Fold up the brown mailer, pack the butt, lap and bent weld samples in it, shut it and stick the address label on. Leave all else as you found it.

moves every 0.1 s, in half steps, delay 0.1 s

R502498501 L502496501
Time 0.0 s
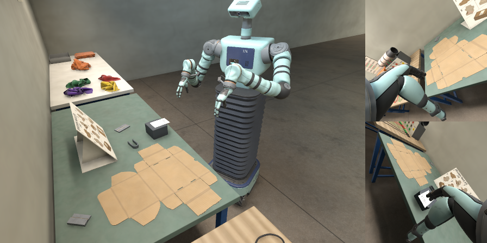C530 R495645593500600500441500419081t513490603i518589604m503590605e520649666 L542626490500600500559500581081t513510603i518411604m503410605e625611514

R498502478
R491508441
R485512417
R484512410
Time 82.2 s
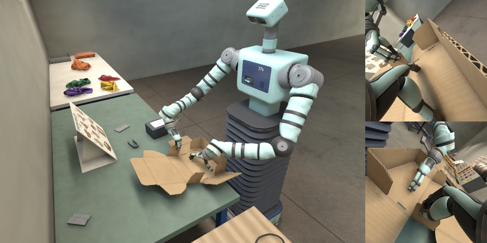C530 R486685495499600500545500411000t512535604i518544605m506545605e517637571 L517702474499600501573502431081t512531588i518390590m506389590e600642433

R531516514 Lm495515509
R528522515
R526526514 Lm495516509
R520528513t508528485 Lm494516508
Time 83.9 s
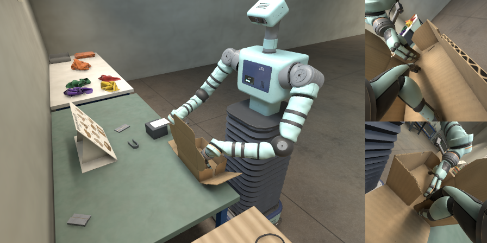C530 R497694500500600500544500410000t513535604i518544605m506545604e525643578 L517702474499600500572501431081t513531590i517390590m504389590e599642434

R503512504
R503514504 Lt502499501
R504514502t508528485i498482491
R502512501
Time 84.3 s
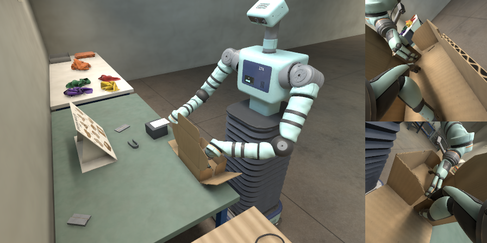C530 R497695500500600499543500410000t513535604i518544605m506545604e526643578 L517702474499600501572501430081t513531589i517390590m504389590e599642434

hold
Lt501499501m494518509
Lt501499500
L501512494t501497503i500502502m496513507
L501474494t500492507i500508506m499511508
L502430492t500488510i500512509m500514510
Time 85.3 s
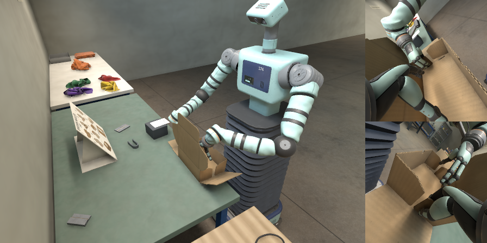C530 R497695500500600500543500410000t514535604i517544605m506545604e526643578 L518678473501600498573498432081t513518599i517407603m503410605e598635424

L527434462504500505500t500494503i500514503m500511501
L539458444508500506500t500493504i500507501m500505500
L550476427510498510500t500492503i501503500m500504500
L557490415511498513500t500488502
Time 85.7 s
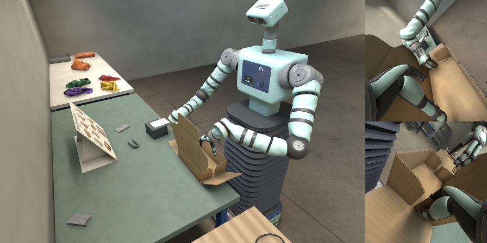C530 R497695500500600500543500410000t514535604i517544605m506545604e526644579 L524668463497600502574504433080t513512603i517420606m503419605e605632417

L561496410511498513500t500493502i500504500m500503500
L561498410511498513500t500484503i499512501m500507500e601486481
L561500410511498513500t500498499i500499500m501500500e596486490
L561502410511496513500m500498500e588484492
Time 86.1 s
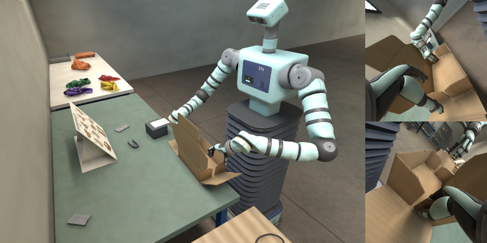C530 R497695500500600500543500410000t514535604i517544605m506544604e526643579 L536668444487599511574517435060t513498606i517428606m503425605e626629410

Rt508529484m498491496 L561502410511496513500i500494499e580484499
L561500410511498513500t500498500i500502500m500501500e569488507
Rm499492497 L559504416513498514500t499500500i500499500m500499500
R500510504m501495498 L552514424514498516500i500499500
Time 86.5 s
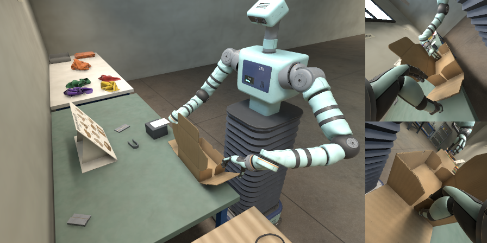C530 R497695500500600500543500410000t513535604i517544605m503544604e526643578 L549668424476595520573531439064t513499605i518423605m504422605e644626410

L543530437515498519500t500501500m500499500
L532544453516498520500
Rt508528484i499482490m500493497 L518556475518500521500
L504564497517500523500
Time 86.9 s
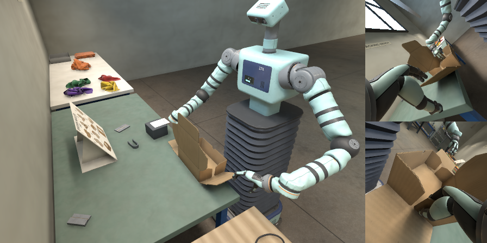C530 R497695500500600500543500410000t513535604i517544605m504545605e526643578 L557676412462587531567549445066t513500605i518422605m504421605e649631415

L489560526516500522500
L476544544513500518500
L474504545505504507500
L473466542496510495500
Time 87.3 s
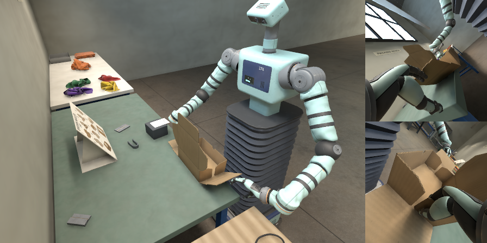C530 R497695500500600500543500410000t513536604i517545605m503545605e526643578 L553687418450576542558565451066t513500605i518422605m504421605e641641424

L470444548489516487500
L465436554486520484500
L459442560485522485500
L457452563487520486500
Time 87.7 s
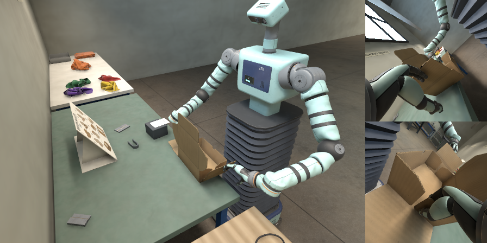C530 R497695500500600500543500410000t513536604i517545605m503545605e526643578 L547675429463584540557554438066t513500605i518422605m504421605e641638420

Rt507527485m501493498 L458462566486520488500
L460470562487520491500
L462484554492518494500
L465496549496518498500
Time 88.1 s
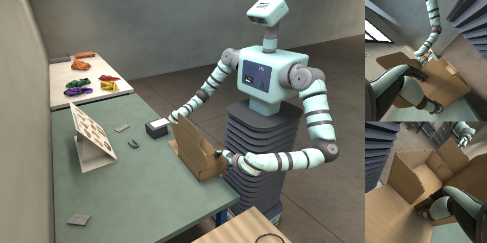C530 R497695500500600500543500410000t513536604i517545605m503546605e526643578 L538669442476590535551543425065t513500605i518422605m503422605e631634415

L469508545498516499500
L473518542496512498500i500497500
L478524538491508495500
Ri499481490m501492496 L482528534486502492500i500496500
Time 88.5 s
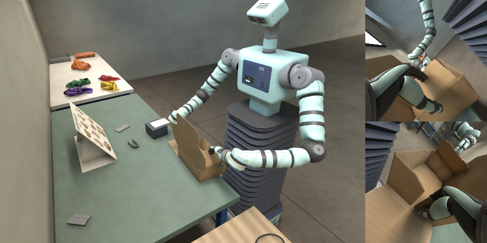C530 R497695500500600500543500410000t514536604i517545605m503546605e526643578 L532672451481592535543540419065t513500605i518423606m504422605e620635416

L486528526484500492500i500496499
L492530519484500492500i500498499
L496530512482500491500i500501500
L496528507482500491500m500498500
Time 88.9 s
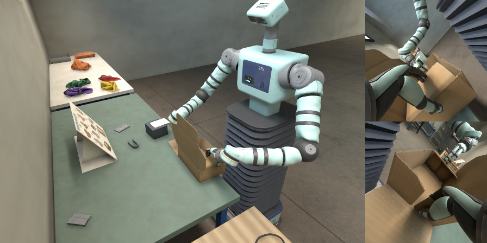C530 R497695500500600500543500410000t514536604i517545605m504546605e526643578 L530679456487596525544528415066t513500605i518420605m503422605e615636418

L499526502484500492500
L501522498486500492500m500498501
L504518497486500492500
Rt506526486m500491496 L505518496486500492500
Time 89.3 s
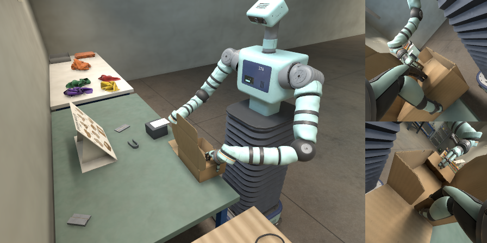C530 R497695500500600500543500410000t514536604i517545605m504546605e526643578 L530685455494599512546514412067t513500605i518421605m503420606e612635418

L505518491488500493500m500501500
L505518491493500496500
L506516489495500497500i500501500m500502500
L506514489495500497500
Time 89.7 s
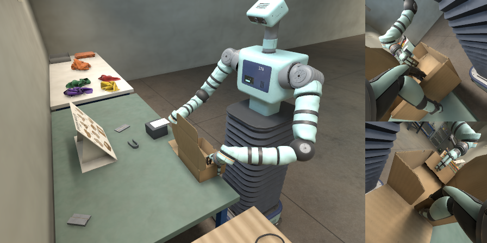C530 R497695500500600500543500410000t513536604i517545605m503546605e526643578 L531689453497600506546507412067t513500605i518420605m503420605e611635418

L499518488495500497500
L495522488
L497518489496500498500i500504501m499504500
Li500506501
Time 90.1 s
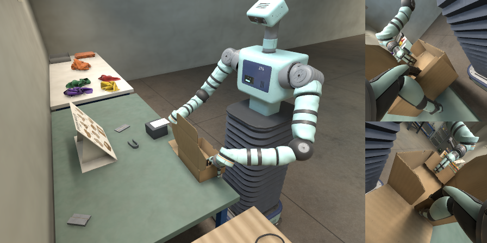C530 R497695500500600499543499410000t513536604i517545605m503546605e526643578 L531691452498600505546506411070t513500605i518417604m504417605e610635419

Li499508501m499507501
Lm499508501
Lt501495500i499500501m499500501
Lt502482500i499501501
Lt502478501i499501501
Lt501482501i500511502m499514501
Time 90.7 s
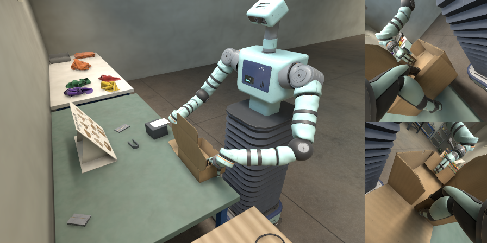C530 R497695500500600499543499410000t513536604i517545605m503546605e526643578 L531692451498600505546506411067t514494605i518414604m504414604e610635419

Lt501484500i500512502
Lt501487499
Lt501491499
Lt501494499m500510500
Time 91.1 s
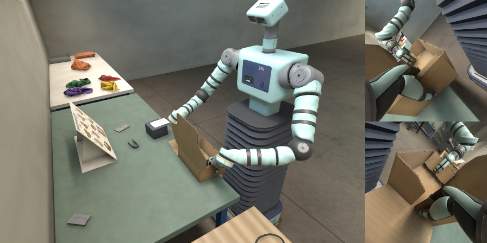C530 R497695500500600499543499410000t513536604i517545605m503546605e526643578 L531692452498600505546505411042t515472606i518417605m504417605e610635419

L504508493496498498500t501490497
Lt500490497
Lt500490497i499508501
L501506494t499489496
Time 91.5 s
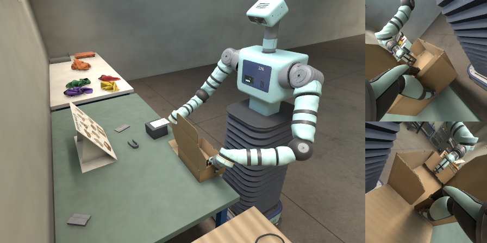C530 R497695500500600499543499410000t513536604i517545605m503546605e526643578 L531692452497600505546505411041t515470605i518417605m504417605e610635419

hold
Lt498496498i499505501m499503501
L501508494500500500500t500485494i499514502m499508501
L501508494504500502500t501475488i499522501m500512500
L501508494505498503500t502473486i499525501m500515500
L500508496507498504500t502474487i499525501
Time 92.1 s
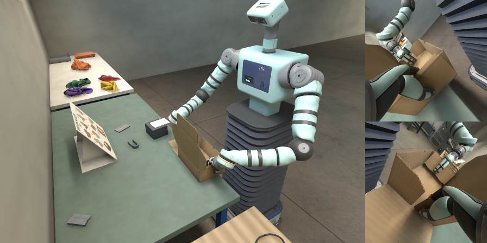C530 R497695500500600500543500410000t513536604i517545605m503546605e526643578 L531692451496600508546509411038t515467604i518417605m504416604e611636420

L500508496507500504500
Rt506525487m501491495 L500510496507500504500
R501506503 L502510496507498504500t502476488
R499504502 L501510498507498504500
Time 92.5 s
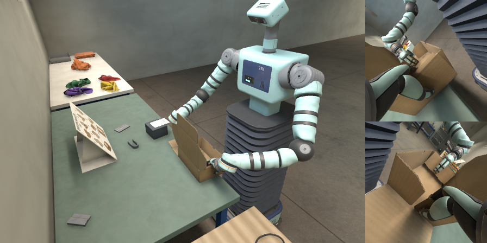C530 R497695500500600500543500410000t513536604i517545605m503546605e526643578 L531693451493599514545515412037t515466603i518417605m504417605e612637420

R499500502 L499510497507500504500
R499498502 L501510498507500504500
L501510498505498503500t502478490m499515500
hold
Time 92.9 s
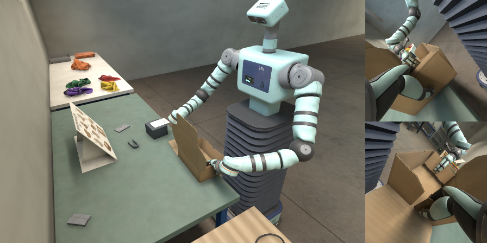C530 R497695500500600500543500410000t513536604i517545605m503546605e526643578 L531693451490598519544522413036t515465603i518416605m504416605e613638421

hold
Lt500495498i499507501m499506501
Lt500511499i499512501m500514500
Lt500509498
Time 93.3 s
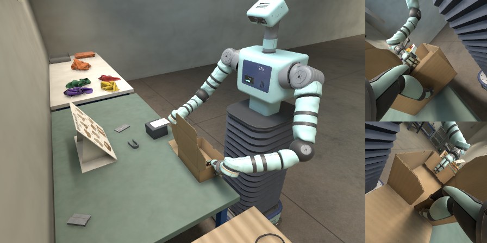C530 R497695500500600500543500410000t513536604i517545605m503546605e526643578 L531694451489597520545523413038t515466603i518415604m504415605e613639422

Lt501509497i500512501m500514500
Lt500512498
R500500500 Lt500509500
Lt499501502i500508501m499509500
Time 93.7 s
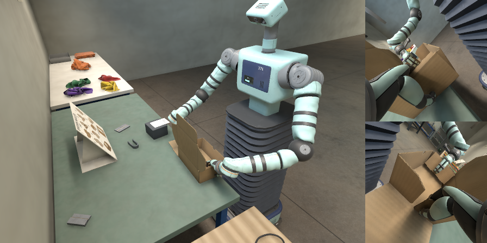C530 R497695501500600500543500410000t513536604i517545605m503546605e526643579 L531694451489597521545524414045t515479600i518421605m504421605e613639422

Lt499495502m500509500
Rm501489494 Lt500494501i500508500m500509500
Lt500496501m500510500
Lt500497500i500508500
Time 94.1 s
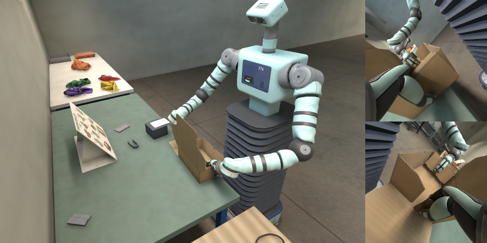C530 R497695500500600500543500410000t512536604i517545605m503547605e526643579 L531694451489597521545524414041t514477602i518423605m504423605e613639422

Lt500496500i500508500
L504504497496500498500t501495499i500508500m500510499
L501504498486500492500t501495500i500509500
L501504498476500485500t502493500
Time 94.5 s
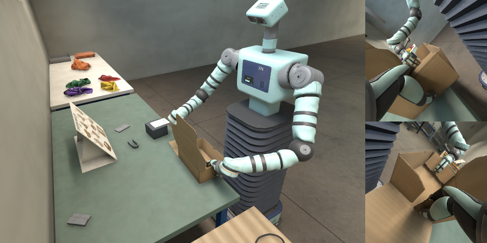C530 R497695500500600500543500410000t512536604i517545605m503547605e526643579 L531694451489598519545522414039t514476603i518424605m503424605e613639422

L502504501471500482500t502491499
L502506501469500481500t502491499
L503508499470500484500
L503510499472500485500
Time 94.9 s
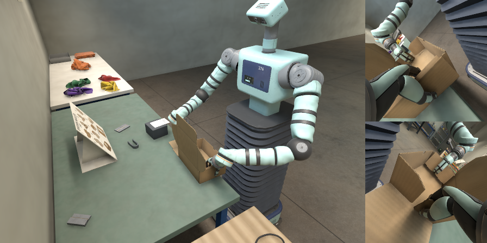C530 R497695500500600500543500410000t512536604i517545605m503547605e526643578 L530693452500600500546500411039t515477605i518426604m504425604e609635419

L504512497480500487500
hold
hold
Lt500496499m500507501
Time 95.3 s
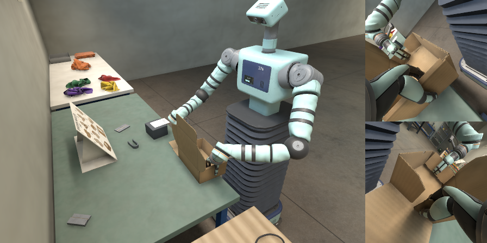C530 R497695500500600500543500410000t512536604i517545605m503547605e526643578 L530693452505599491546490412039t515478605i518426604m504426604e605633418

Lt500487499i500509501m500508502
hold
Lt500487499
Li500509501
hold
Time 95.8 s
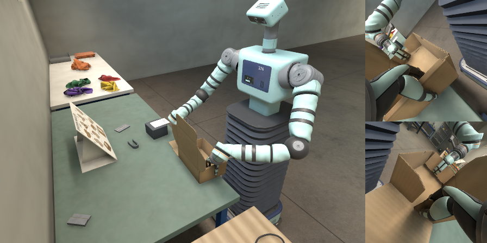C530 R497695500500600500543500410000t512536604i517545605m503547605e526643578 L530693452505599491546490412039t515477607i518426605m504425605e606633418

hold
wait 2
L506514494496500498500t499481494i499508500m500504500
L506514494500500500500t500470488i499515499m500508499
Rt507524488m501488494 L506514494502498501500t502462482i499522498m500512499
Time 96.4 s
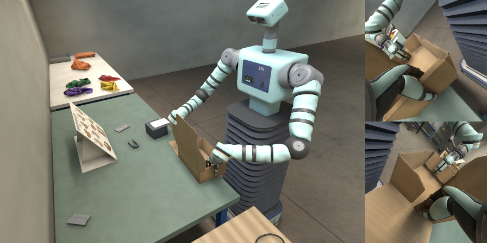C530 R497695500500600500543500410000t512536604i517545605m503547605e526643578 L530693451503600493546492411038t515475606i518425605m504424605e607633418

L505514496504498502500
L504512497506500501500
L502512496506500501500
L502512496505500503500
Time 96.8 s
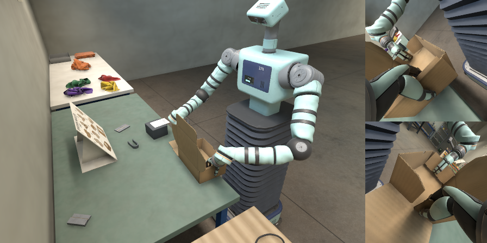C530 R497695500500600500543500410000t512535604i517544605m503546605e526643578 L531693451501600499546499411036t514473606i518425605m503423605e608634419

L504510497505500503500
L503510499507500504500
L503510499509500505500
L503510499509500505500t503468484
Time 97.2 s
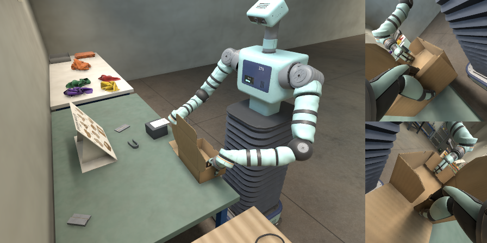C530 R497695500500600500543500410000t512535604i517544605m503546605e526643578 L531693451498600504546504411035t514472605i518424605m503423605e610635419

L500510500509500505500
L502508501509500505500
L501508503509500505500t502470486i499525498m500515498
L501508503509498505500
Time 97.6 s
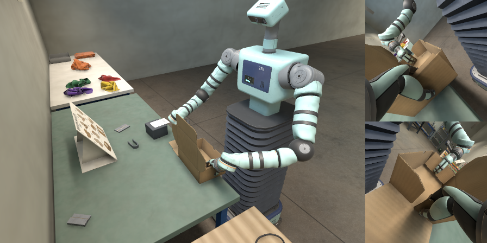C530 R497695500500600500543500410000t512535604i517544605m503546605e526643578 L531693450494599511546513412035t514470604i518423605m503422606e612637420

L501508503511498506500
L499508502511500506500
L499508502511500506500
hold
